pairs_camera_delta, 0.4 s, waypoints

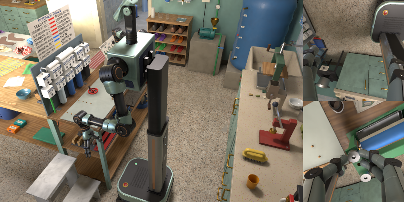R -302 -422 2238, 1 78 62, 62 -49 61, 22, tips 0 -20 145, 12 18 146, -12 20 147. L -373 312 1569, 29 89 35, 38 -44 81, 126, tips 0 75 145, 12 -74 147, -12 -74 147. Base. Camera 1293, -1 -78 -62

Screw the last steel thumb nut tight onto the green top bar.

R: position x=+2 y=+1 z=-2 rotation rx=-0.4 ry=-41.6 rz=-33.2 grip=+1 thumb thumb_x=+0 thumb_y=-1 thumb_z=+0 index index_x=+0 index_y=+2 index_z=+1 middle middle_x=+0 middle_y=-1 middle_z=+0 | L: position x=+0 y=+1 z=-1 rotation rx=+0.1 ry=+0.0 rz=+0.0 | base forward=+0 left=+0 turn_left=+0.0
